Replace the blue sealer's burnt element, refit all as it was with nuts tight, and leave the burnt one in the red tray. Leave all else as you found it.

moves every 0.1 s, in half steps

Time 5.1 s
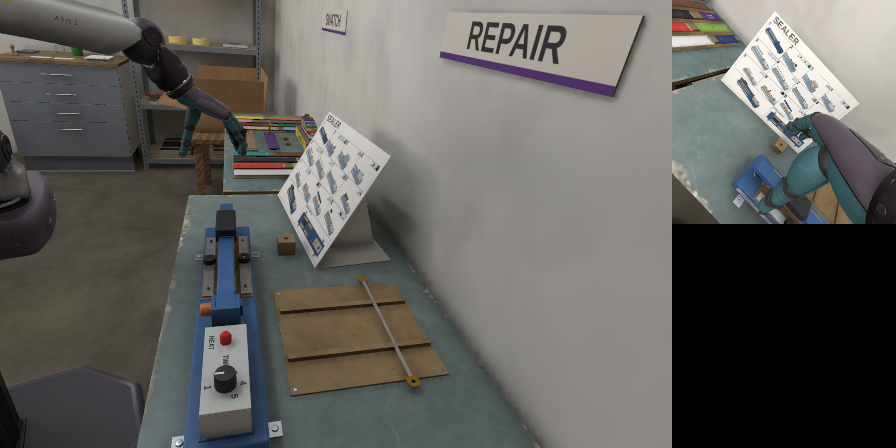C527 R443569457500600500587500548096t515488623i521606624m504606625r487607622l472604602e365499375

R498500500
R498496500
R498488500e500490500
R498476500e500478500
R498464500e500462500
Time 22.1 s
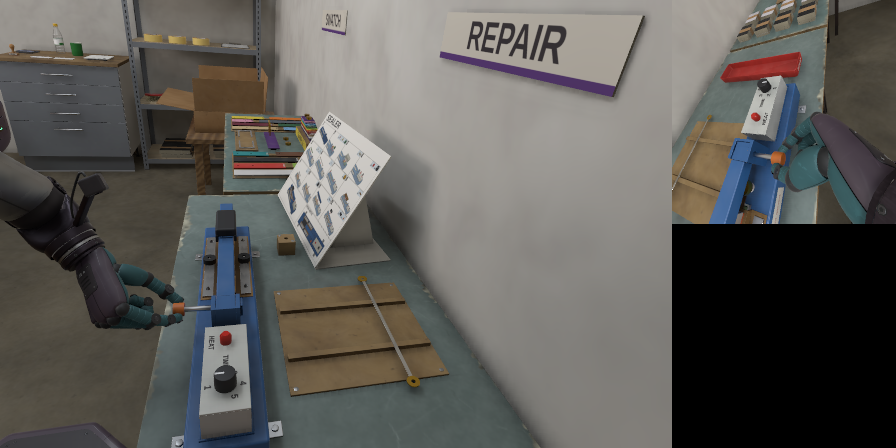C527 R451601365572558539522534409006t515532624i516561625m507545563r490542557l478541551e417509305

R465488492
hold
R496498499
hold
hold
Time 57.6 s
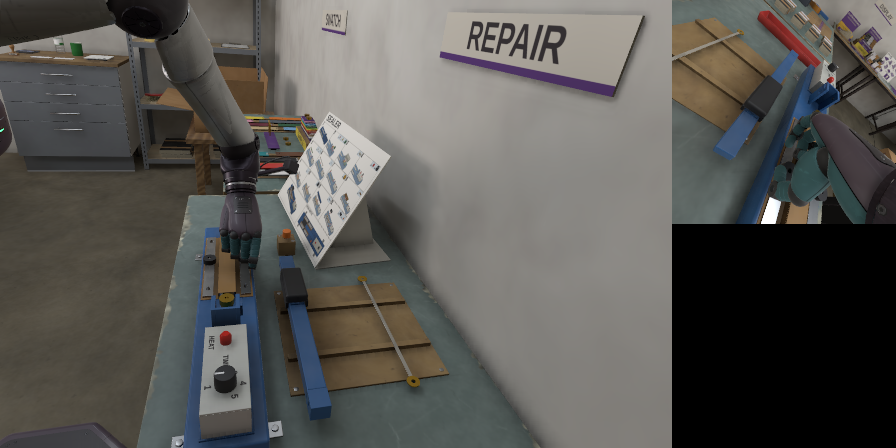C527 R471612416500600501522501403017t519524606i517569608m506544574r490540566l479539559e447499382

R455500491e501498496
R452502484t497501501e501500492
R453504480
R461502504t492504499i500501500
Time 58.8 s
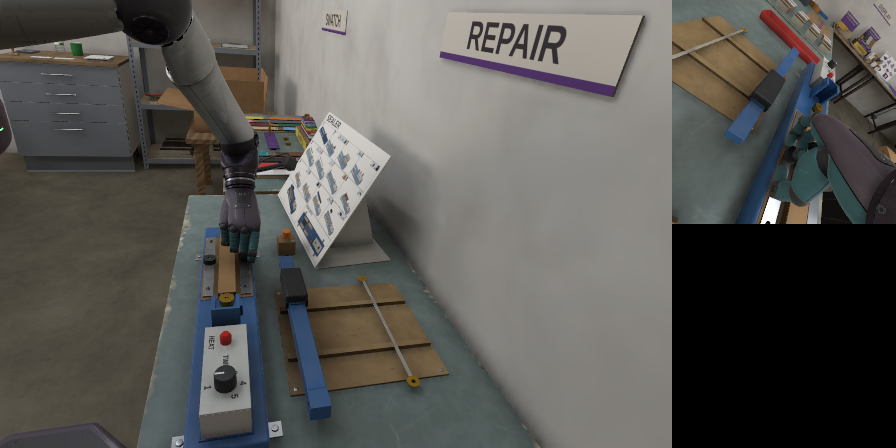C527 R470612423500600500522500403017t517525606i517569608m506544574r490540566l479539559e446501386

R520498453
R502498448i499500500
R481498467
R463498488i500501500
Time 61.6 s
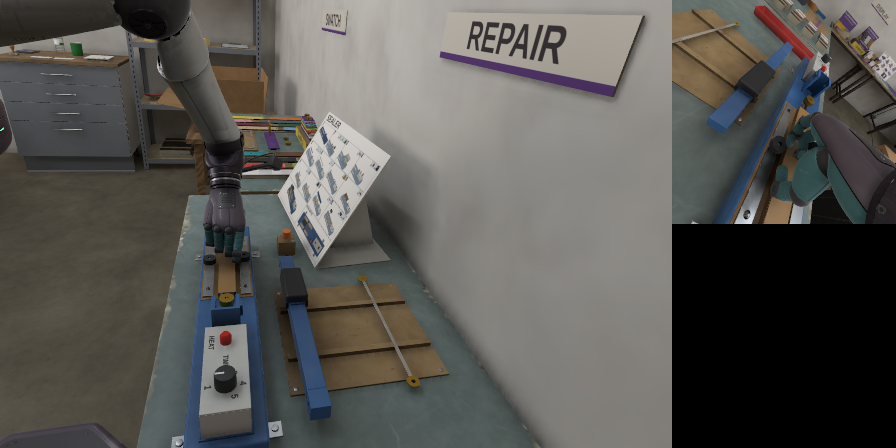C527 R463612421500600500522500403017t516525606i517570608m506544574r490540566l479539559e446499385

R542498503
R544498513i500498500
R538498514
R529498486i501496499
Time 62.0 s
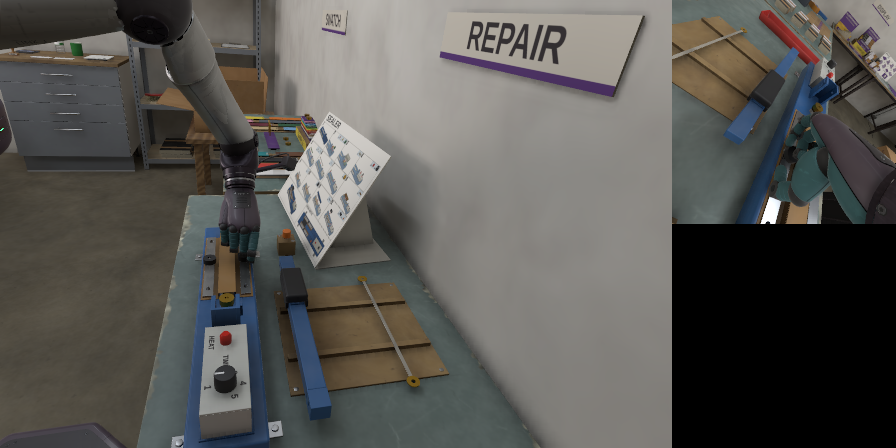C527 R469612422500600500522500402018t517525606i517571608m506544574r490540566l479539559e446501386

R520498453
R502498448i500499500
R483498467i500501500
R465498488
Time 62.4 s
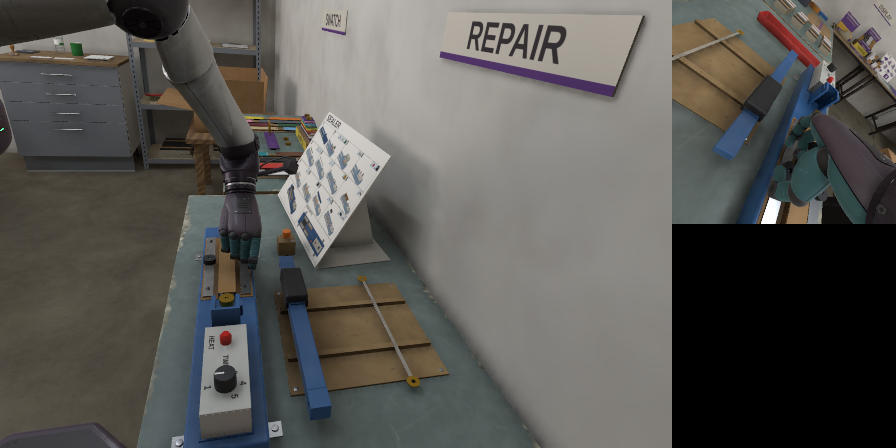C527 R470612416500600500522500403017t519524606i517569608m506544574r490540566l479539559e447499382

R455498491
R452500484t496501500e500494486
R455502481
R465502506t493504499
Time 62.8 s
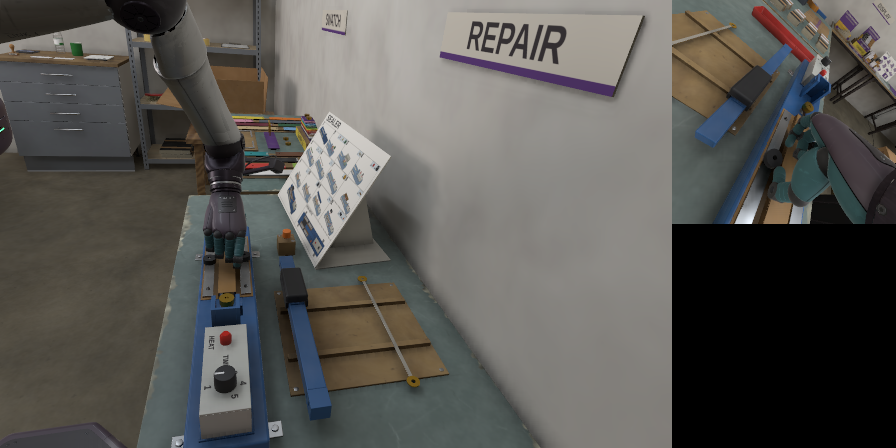C527 R463612415500600500523500403018t517524607i517569607m506544574r490540566l479539559e447498381

R477500539
R494500548t500501499
R516500529t502499500
R533500509
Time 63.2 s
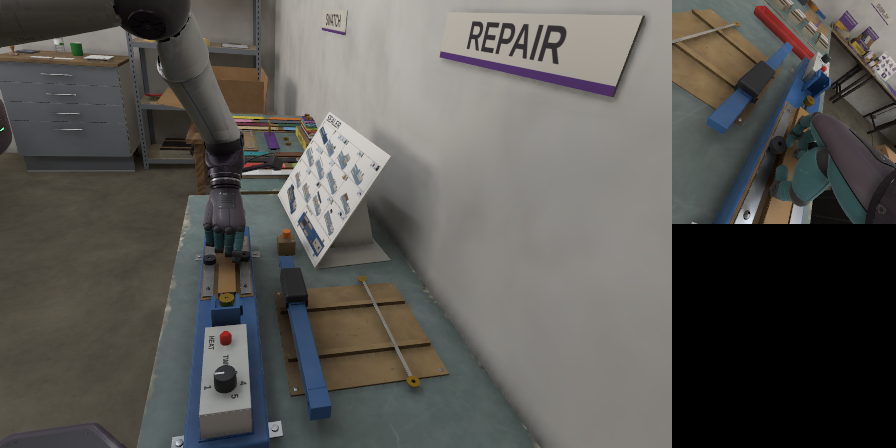C527 R463612421500600500522500403017t516525606i517570608m506544574r490540566l479539559e446499385

R538498500
R526498492i500498500
R505498483i500496499
R493498481
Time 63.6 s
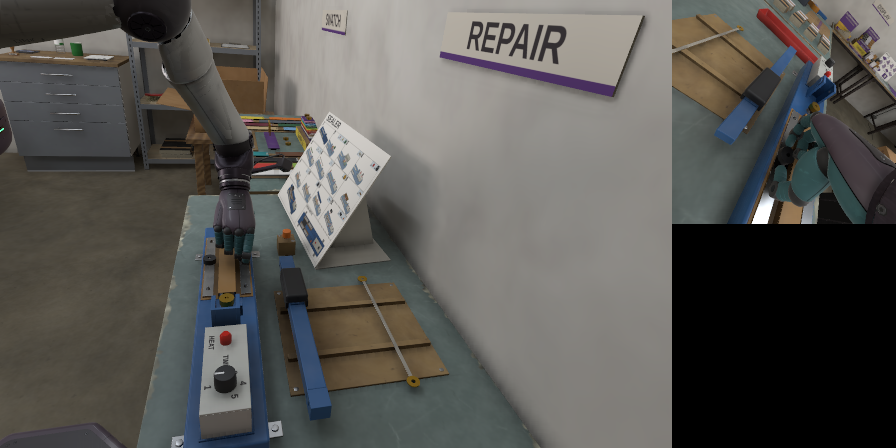C527 R467612420500600500522500403017t517524606i517569608m506544574r490540566l479539559e447500384

Ri500499500
R497498493
hold
hold
Rt501505500i501495500
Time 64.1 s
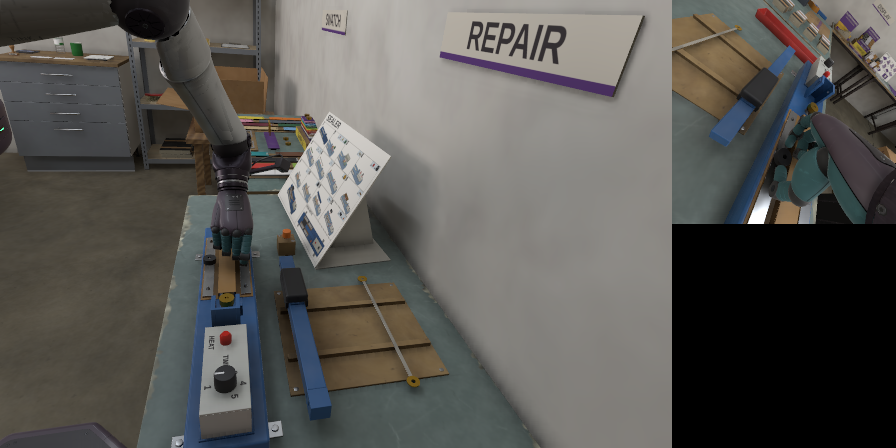C527 R467612419500600500522500403017t517525606i517569608m506544574r490540566l479539559e447499383

hold
Ri500495500
Rt500501500i500495500
Rt499498500i500499500
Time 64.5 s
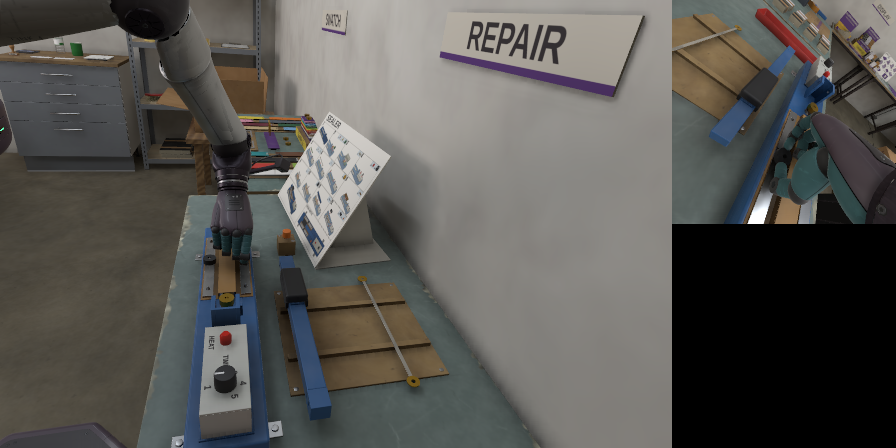C527 R467612419500600500522500403010t518528607i518563608m506544574r490540566l479539559e447499383

Rt500500499i501497499m500500499
Rt500504498i501496497m500500497r500500497l500500497
Rt501506497i501495497
R498498498500476500500t500505498m500500497r500500497
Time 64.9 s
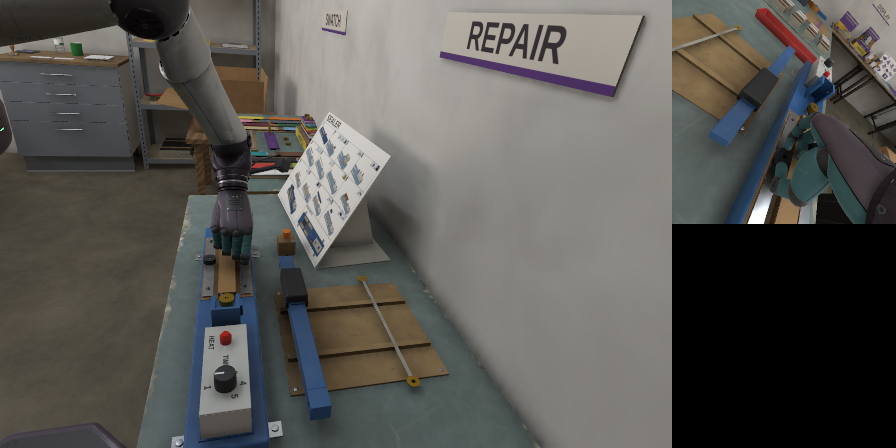C527 R467612419500600500523500403010t518529606i518563607m506544572r490540563l479539557e447499383

R500498498500436500500t500506498i501493498m500500497r500500497l501501498
R501496496500398500500m500500497r500500497l501501498
R501496496500376500500m500500497l501501498e490446474
R501494496500392500500i501493497m500500497r500500497l500500498
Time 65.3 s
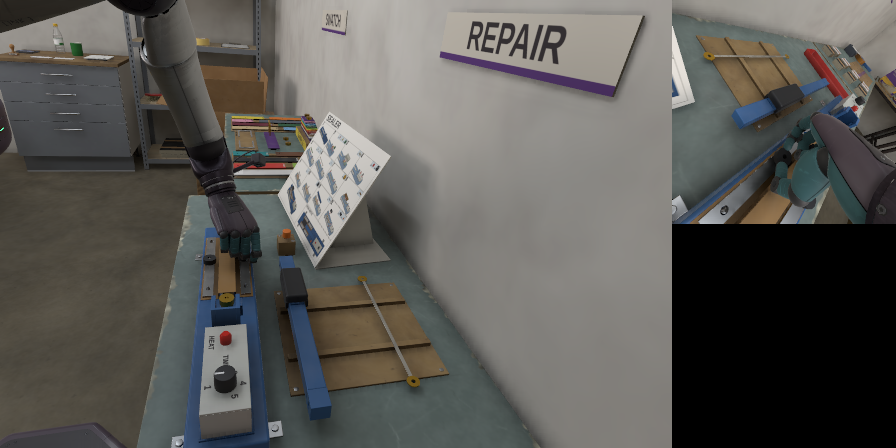C527 R467612418500600500571500429009t517529607i518563608m506544568r490540560l479541554e445493382

R499488496500432500500
R498480498500470500500m500500497r500501497l500500498
R498476498
R498476498
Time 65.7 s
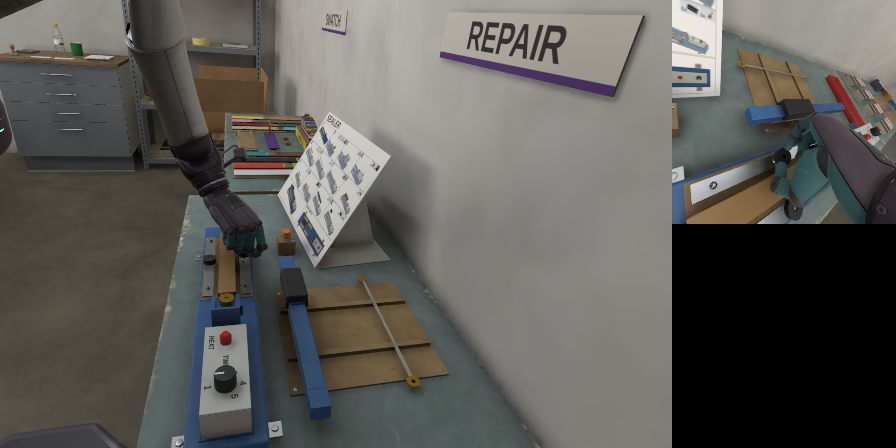C527 R467609418500600500584500446009t518529607i518563608m506544565r491541557l479540552e444487378

R498476498m500501498r499501499l500501499
R498480498
hold
Rr500502499
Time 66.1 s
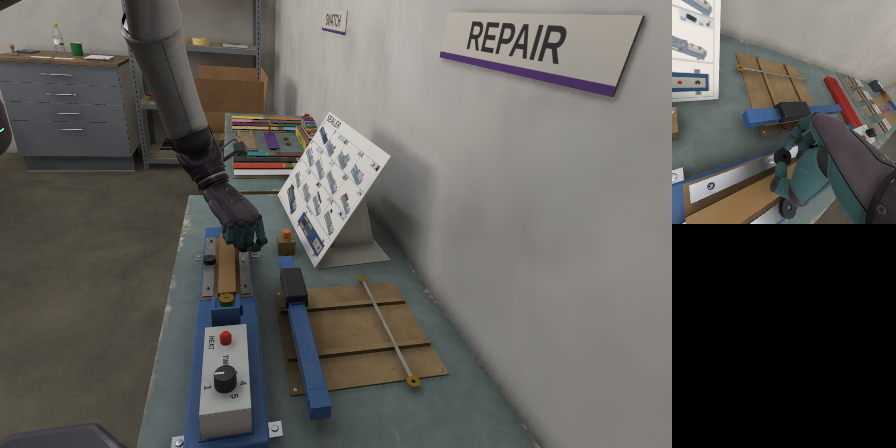C527 R467606418500600500584500446010t518529607i518563608m506545563r490542556l478541551e443485378

R498498500
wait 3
R464492498500524500500
R429484499500546500500
R392484501500564500500e503516529
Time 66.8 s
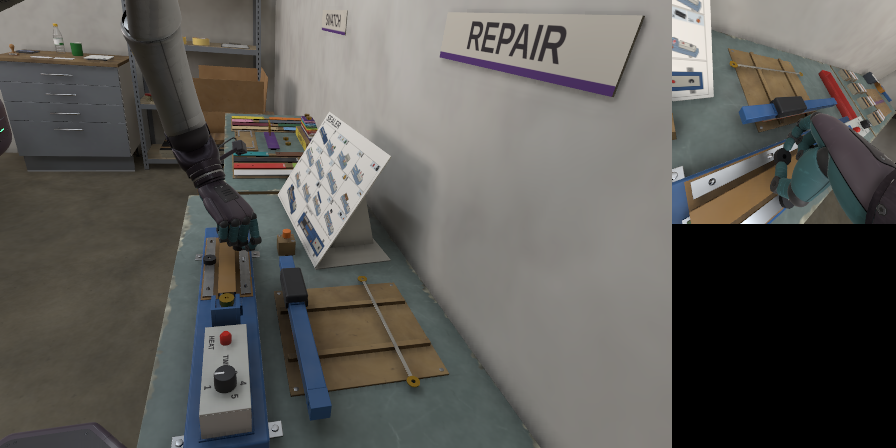C527 R463605418500600500578500437010t518529607i518563608m506545563r490543556l478541551e443485379

R381490499500570498500e505522533
R377502498500572500500
R387514498500572500500
R417546499500566502500
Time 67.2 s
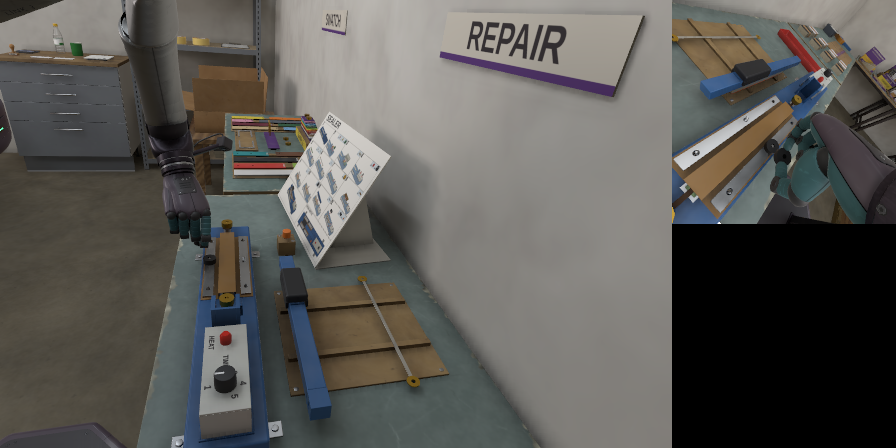C527 R443605418501600500547500412010t518529607i518563608m506545563r490543556l478541551e444489385

R449580500498556500500
R478608498498536500500
R490616496500518500500
R496592497
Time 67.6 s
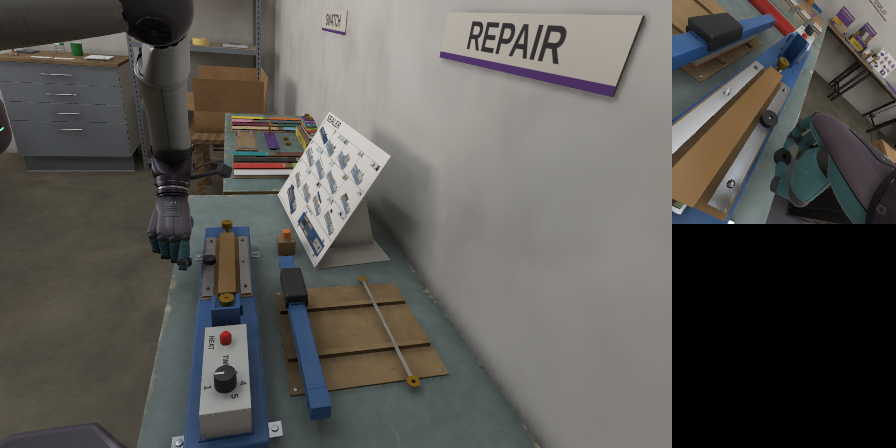C527 R437620419500600499523499403010t518529607i518563608m506545563r490543556l478541551e446503391

R496558497
R498526498
hold
hold
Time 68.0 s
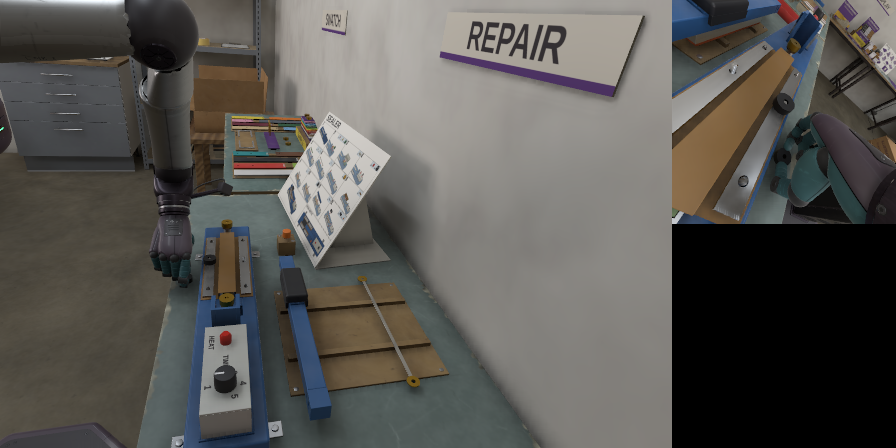C527 R437628418500600500523500403010t518529607i518563608m506545563r490543556l478541551e446509392

hold
Rt500504498i501495497
Rt500501499i500498499
Rt500499500i500501500
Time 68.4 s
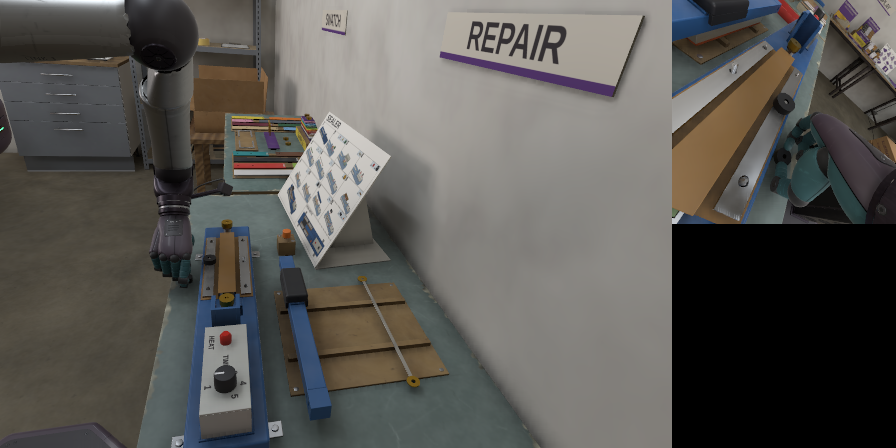C527 R437628418500600500523500403010t518529607i518563608m506545563r490543556l478541551e446509392

Rt500496500i500503500
Rt499494500i499505500
Rt499492501i499508500m500499505r500498504l500499502
Rt499497500i499506500m500498507r500499503l500498505
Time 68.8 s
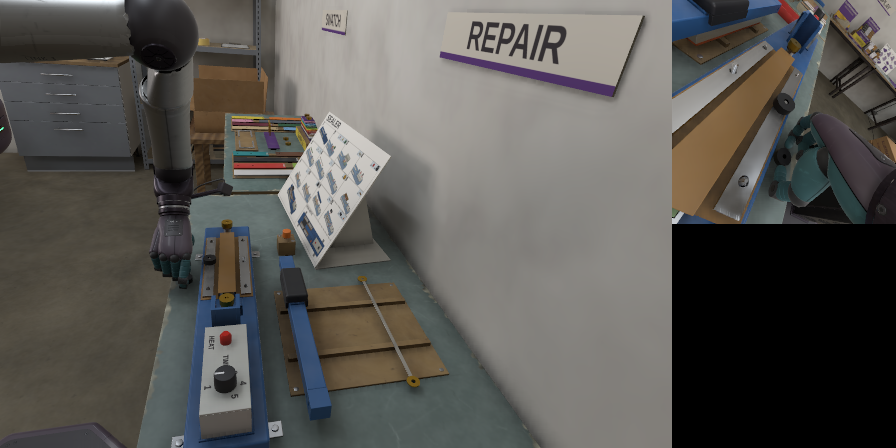C527 R437628418500600500523500403016t517525607i517567608m506545563r490543556l478541551e446509392

Ri500503499m500498508r500498507l500499504
R498494498m500500506r500500504
R498468498m500501504r500500504l500500502e502480486
R500438498r500500502
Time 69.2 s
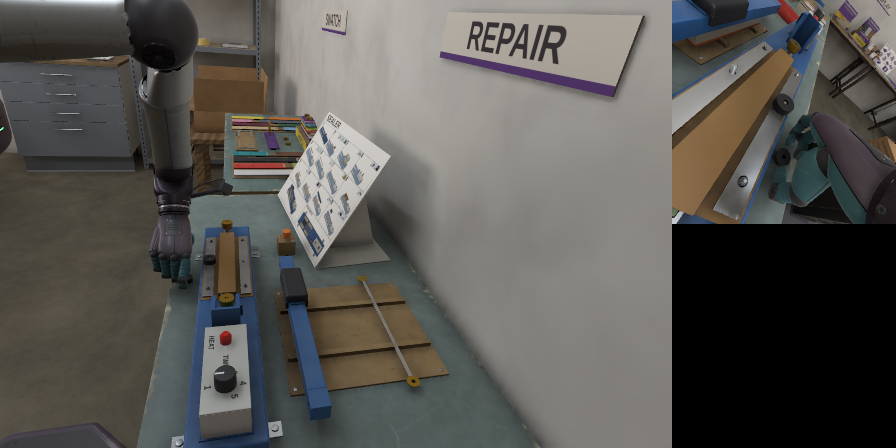C527 R437628418500600500523500403020t516523607i517571607m506543572r490541562l478540556e446508392

R502408498500506500500r500500502l500500502
R509398495500516500500m500500501
R511410496500550500500r500500502l501500502
R515432494500586500500r500499501
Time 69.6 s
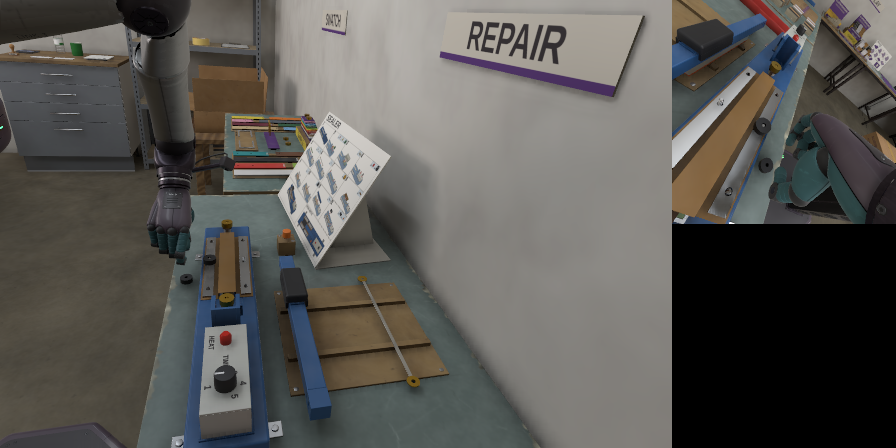C527 R438612418500600500514500401020t516523607i517571607m506544574r490541565l478540558e446497386

R521452495500614500500r500499501
R525460494500624500500l500499501e507510430
R530466493500626500500
R532472491502626500500
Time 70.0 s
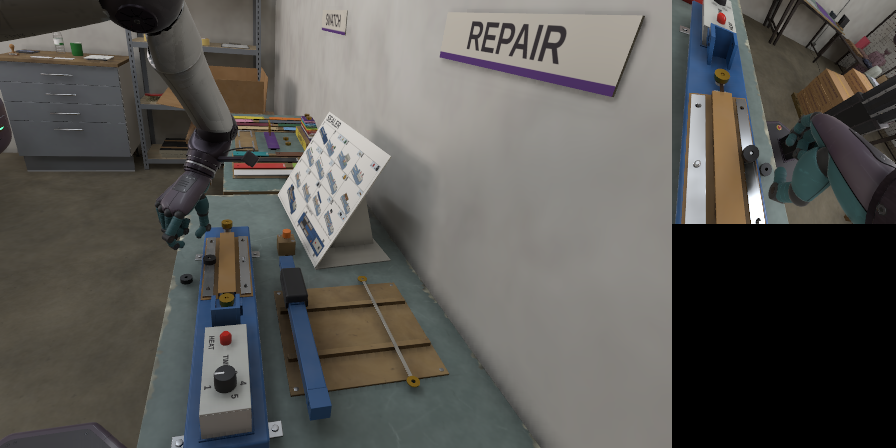C527 R442604418501600500448500414020t517523607i517571607m506544574r490540566l479539560e447497376

R536480490502626500500
R540490490502624500500
R536502490500624500500
R532514493500624500500
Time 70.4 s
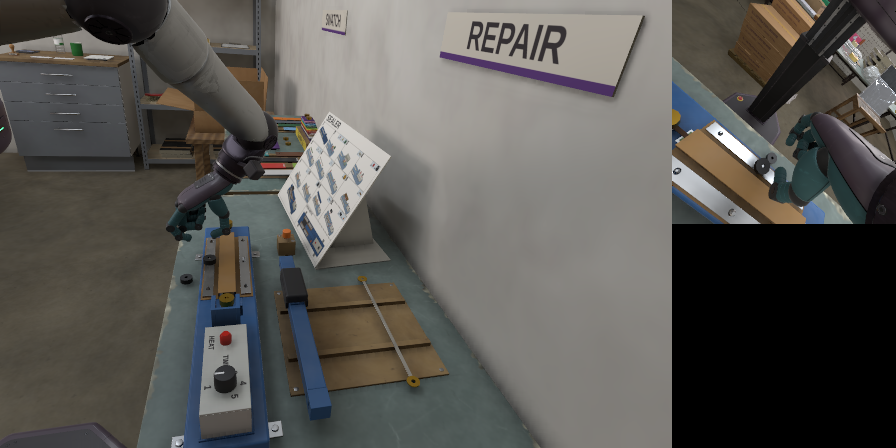C527 R448602416500600500404500471020t517523607i517571607m506544574r490540566l478539560e447500362

R519526495502618500500
R511538496502606500500
R503546496502572500500
R498548498500538500500
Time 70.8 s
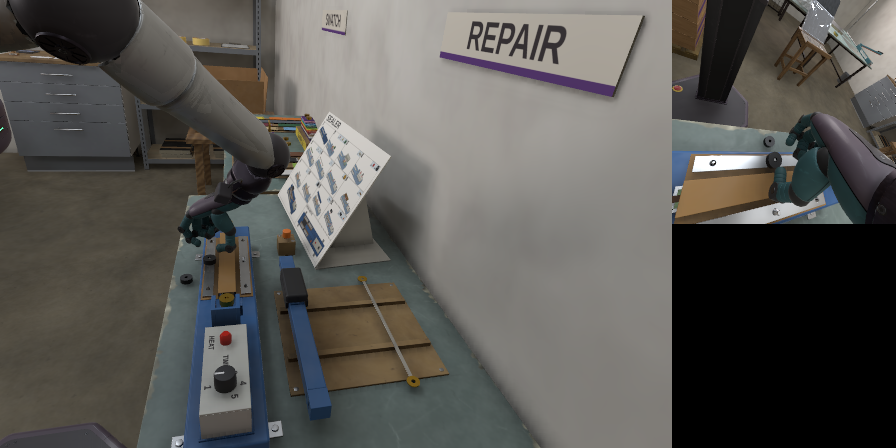C527 R451608416500600500405500532020t517523607i517571607m506544574r490540566l478539560e445504349

R496536499
R498520500500502498500
hold
hold
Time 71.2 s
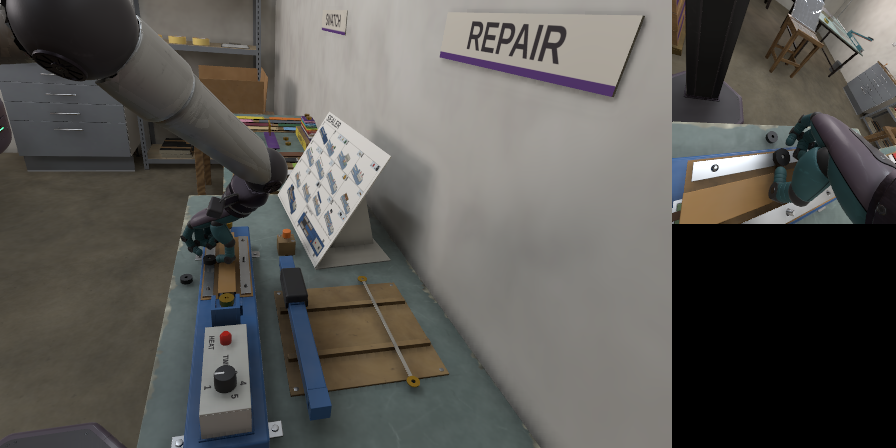C527 R451612416500600500407500538020t517523607i517571607m506544574r490540566l478539560e445507348

hold
Rt501505500i500495501
hold
hold
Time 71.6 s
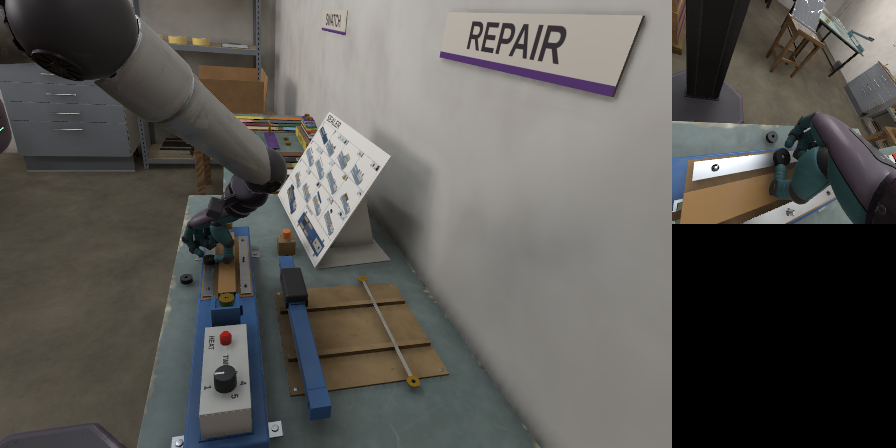C527 R451612416500600500407500537014t517527607i517567608m506544574r490540566l478539560e445506348

Ri501494500
Ri501494500
Rt500501500i501494500
Rt500503499i500499499
hold
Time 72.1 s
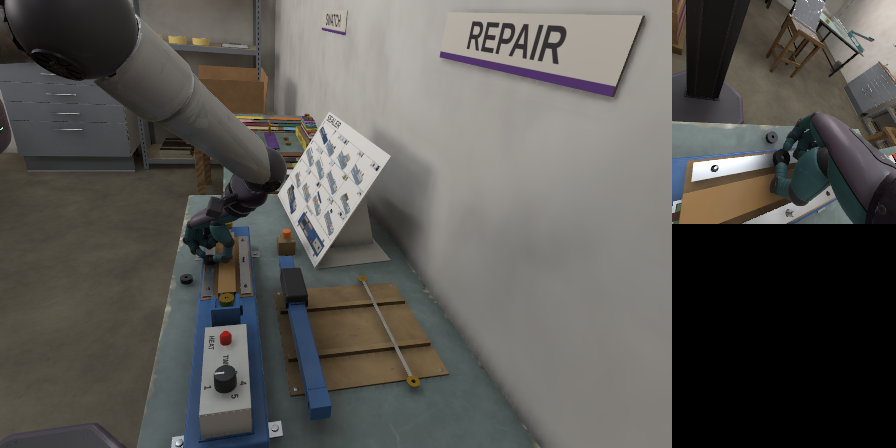C527 R451612416500600500407500537010t517529607i518564609m506544574r490540566l478539560e445506348

Ri501495497m500500499l500500499
Rt501505498i502491496m500500497r500500497l501500497
R498498500500496500500t501508497i502488495
R498498500500480500500m500500497r500500497l501501497
R498500500502460500500i502488494m500500497r500500497l501501497
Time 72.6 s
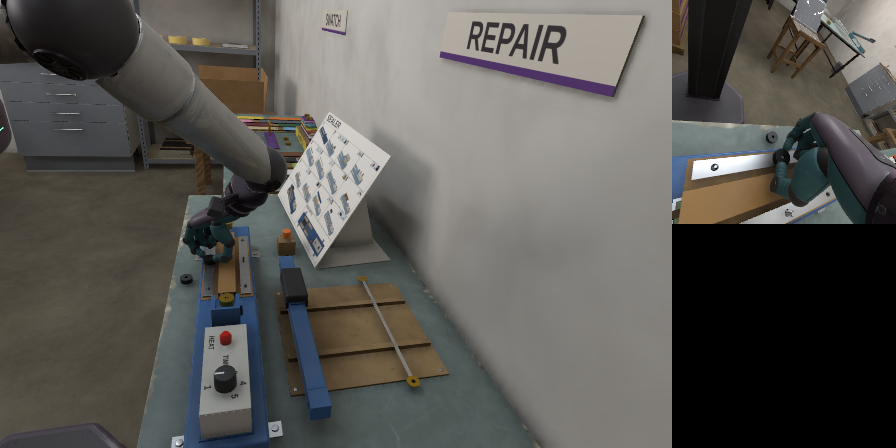C527 R451612416500600500406500535009t518529607i518563609m506544571r490540563l479539557e445506349

R498500500502440500500t500509496m500500497r500500497
R498500498500426500500m500500497r500500497l500500498
R498500498500408500500m500500497r500500497l500500498
R496500497500392500500
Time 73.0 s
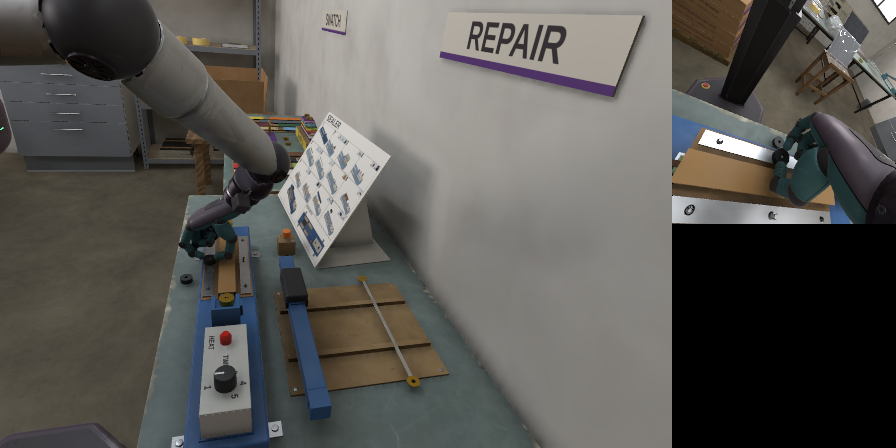C527 R451612416500600501400500496009t519529607i518563609m506544567r490540560l479540554e447507358

R499500496500382500500m500500497r500501497l500501498
R499500496498378500500
R499500496498378500500
R499500496498378500500m500501498r499501499l500501499
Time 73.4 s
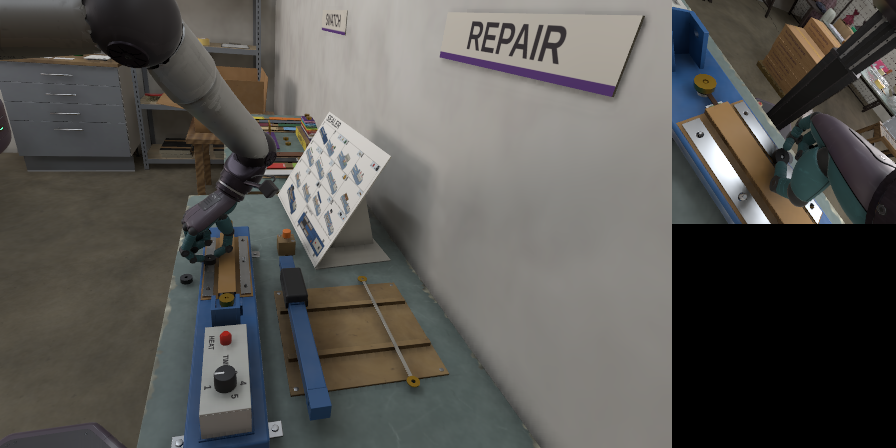C527 R450612416500600500425500433009t518529607i518563609m506544564r491541557l479541552e448505372

R501500496500378500500
R501500496500378500500
R501500496500378500500r500502499
R501500496500384500500
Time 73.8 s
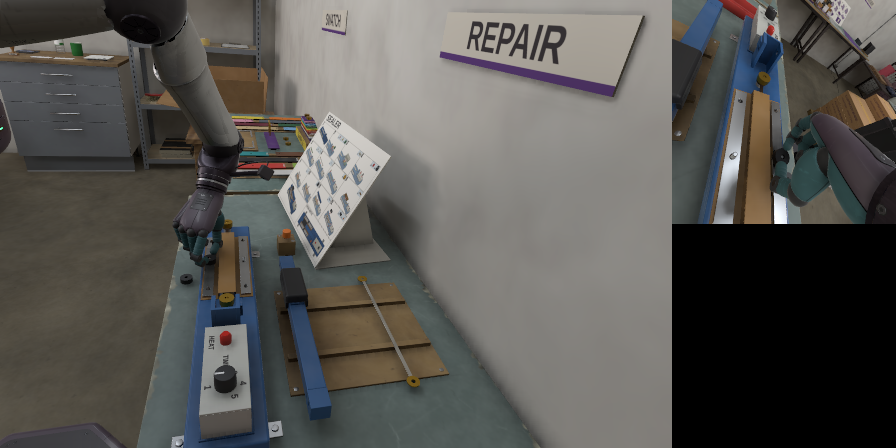C527 R450612415500600500486500401009t518530607i518563609m506545563r490542556l478542551e447499381

R500500498500418500500
R500500500500456500500
R500500500
hold
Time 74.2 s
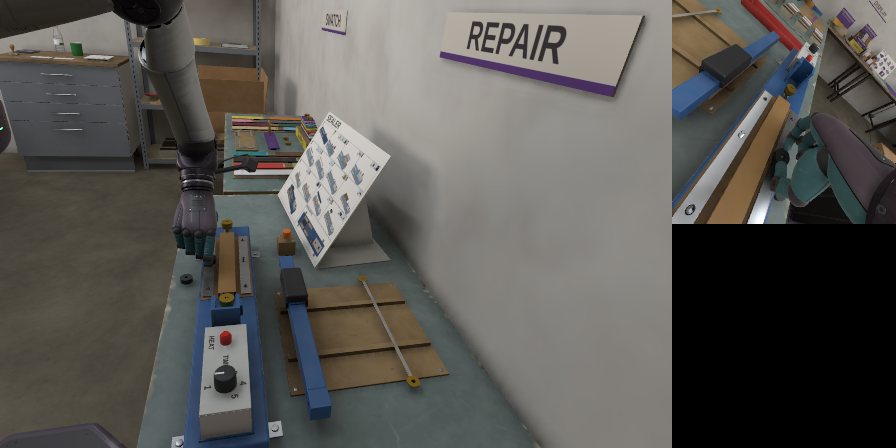C527 R450612415500600500523500403009t518530607i518563609m506545563r490543556l478542551e446495383

hold
Rt500504498i501494497
Rt501500500i500499500
Rt500498500i500502500
Rt500495502i500504500
Rt499494500i499507499m500499503r500499502l500499501
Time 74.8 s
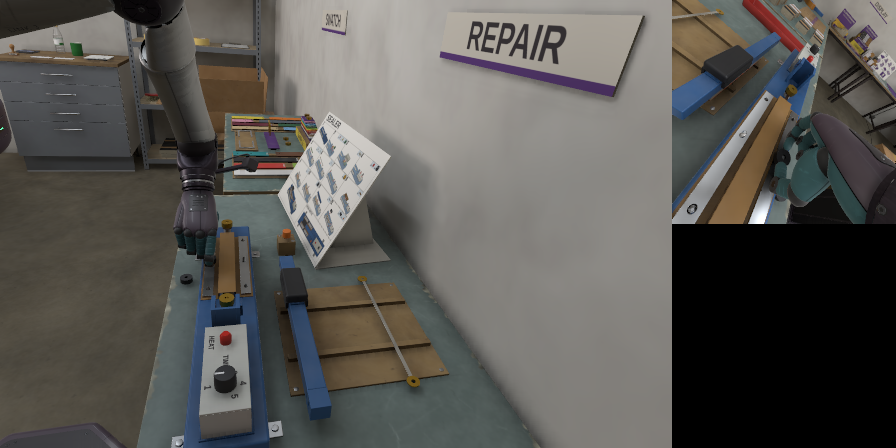C527 R451612415500600500523500403012t518528607i518565609m506545563r490543556l478542551e446495383

Rt499497499i499505499m500500506r500496503l501497503
Rm500500506r500499505l500498505
Rm500500506r500499503
R493500503i500499500m500499505r500501505l500500502
